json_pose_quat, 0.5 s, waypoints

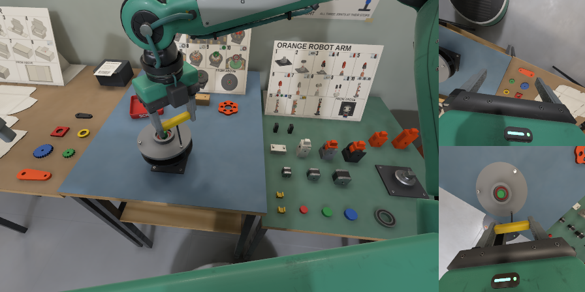R 460 44 190, 1 1 -100, 52 -85 0, 71. L 420 400 236, 0 0 -100, 0 100 0, 110. Base. Camera 130 -8 492, 63 -9 -77, -14 -99 0
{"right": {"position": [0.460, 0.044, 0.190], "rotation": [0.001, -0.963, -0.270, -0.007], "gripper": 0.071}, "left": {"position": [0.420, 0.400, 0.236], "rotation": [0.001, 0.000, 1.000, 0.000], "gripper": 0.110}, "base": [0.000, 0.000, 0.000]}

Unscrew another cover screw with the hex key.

{"right": {"position": [0.458, 0.043, 0.191], "rotation": [0.001, -0.950, 0.311, -0.007], "gripper": 0.061}, "left": {"position": [0.421, 0.401, 0.236], "rotation": [-0.001, 0.000, 1.000, 0.000]}}
